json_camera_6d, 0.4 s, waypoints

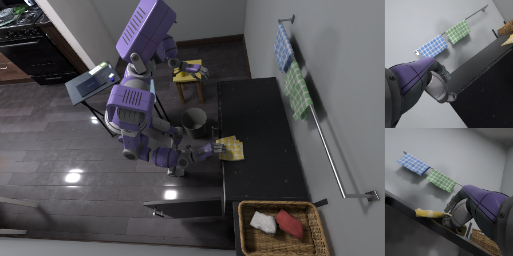R 166 112 987, 95 3 30, 27 -55 -79, 12, tips 15 28 125, 21 58 125, 4 53 126, -12 55 122. L 75 -328 1220, 68 54 50, -65 14 74, 36, tips 15 -21 124, 21 -72 125, 4 -72 125, -12 -73 122. Base. Camera 1750, -15 -52 -84
{"right": {"position": [0.166, 0.112, 0.987], "rotation": [-0.144, -0.833, 0.535, 0.266, -0.553, -0.790], "gripper": 0.012, "thumb": [0.015, 0.028, 0.125], "index": [0.021, 0.058, 0.125], "middle": [0.004, 0.053, 0.126], "ring": [-0.012, 0.055, 0.122]}, "left": {"position": [0.075, -0.328, 1.220], "rotation": [-0.332, 0.829, -0.451, -0.655, 0.141, 0.742], "gripper": 0.036, "thumb": [0.015, -0.021, 0.124], "index": [0.021, -0.072, 0.125], "middle": [0.004, -0.072, 0.125], "ring": [-0.012, -0.073, 0.122]}, "base": [0.000, 0.000, 0.000]}

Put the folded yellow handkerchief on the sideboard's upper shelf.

{"right": {"position": [0.166, 0.112, 0.988], "rotation": [-0.144, -0.833, 0.534, 0.263, -0.553, -0.791], "gripper": 0.000, "thumb": [0.015, 0.039, 0.125], "index": [0.021, 0.050, 0.126], "middle": [0.004, 0.046, 0.125], "ring": [-0.012, 0.046, 0.122]}, "left": {"position": [0.075, -0.328, 1.220], "rotation": [-0.332, 0.828, -0.451, -0.655, 0.141, 0.742], "gripper": 0.037, "thumb": [0.015, -0.021, 0.124], "index": [0.021, -0.072, 0.126], "middle": [0.004, -0.072, 0.125], "ring": [-0.012, -0.073, 0.122]}, "base": [0.000, 0.000, 0.000]}
